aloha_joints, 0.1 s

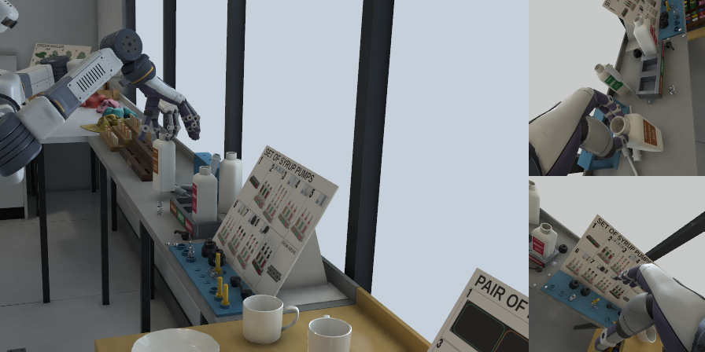R joints 13 92 24 115 -88 89 -154, 428 -427 337, 0 0 -100, 100 0 0, 96, tips 15 -12 123, 21 106 124, 4 106 125, -13 107 122, -28 104 102. L joints 102 55 -94 100 104 -57 -11, 568 188 207, 1 0 -100, -59 81 -1, 24, tips 15 -28 124, 24 -68 125, 6 -67 124, -10 -42 56, -22 -41 51. Torso joints 633. Base. Camera 44 -1988 659, 36 90 -25, 93 -36 4
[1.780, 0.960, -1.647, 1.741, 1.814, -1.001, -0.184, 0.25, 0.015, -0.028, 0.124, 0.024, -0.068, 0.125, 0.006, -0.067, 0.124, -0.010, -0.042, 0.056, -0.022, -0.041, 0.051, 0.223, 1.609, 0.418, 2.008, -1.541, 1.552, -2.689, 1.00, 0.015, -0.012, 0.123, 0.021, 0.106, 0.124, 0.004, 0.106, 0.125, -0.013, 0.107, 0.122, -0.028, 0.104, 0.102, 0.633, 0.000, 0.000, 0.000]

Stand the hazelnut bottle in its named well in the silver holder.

[1.828, 0.883, -1.601, 1.691, 1.850, -1.073, -0.162, 0.10, 0.018, -0.050, 0.117, 0.022, -0.054, 0.121, 0.006, -0.057, 0.121, -0.011, -0.042, 0.056, -0.021, -0.041, 0.051, 0.223, 1.607, 0.418, 2.008, -1.543, 1.552, -2.690, 1.00, 0.015, -0.012, 0.123, 0.021, 0.106, 0.124, 0.004, 0.106, 0.125, -0.013, 0.107, 0.122, -0.028, 0.104, 0.102, 0.633, 0.000, 0.000, 0.000]
